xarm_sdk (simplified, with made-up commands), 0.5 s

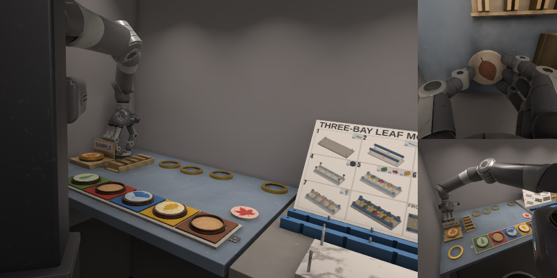R 771 -198 44, 0 0 -100, -61 79 0, 50, tips 0 -35 175, 30 32 177, 0 39 178, -30 31 177. Base. Camera -583 -176 358, 94 -30 -19, -29 -95 7
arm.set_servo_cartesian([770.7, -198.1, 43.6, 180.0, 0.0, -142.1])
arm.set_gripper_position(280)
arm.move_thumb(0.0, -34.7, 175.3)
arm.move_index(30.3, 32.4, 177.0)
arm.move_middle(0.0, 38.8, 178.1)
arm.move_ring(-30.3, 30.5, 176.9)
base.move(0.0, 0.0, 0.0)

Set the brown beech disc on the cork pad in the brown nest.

arm.set_servo_cartesian([702.6, -243.6, 87.5, 179.9, 0.0, -142.2])
arm.set_gripper_position(197)
arm.move_thumb(0.0, -22.0, 171.8)
arm.move_index(30.3, 28.6, 176.1)
arm.move_middle(0.0, 27.7, 176.2)
arm.move_ring(-30.3, 28.3, 176.3)
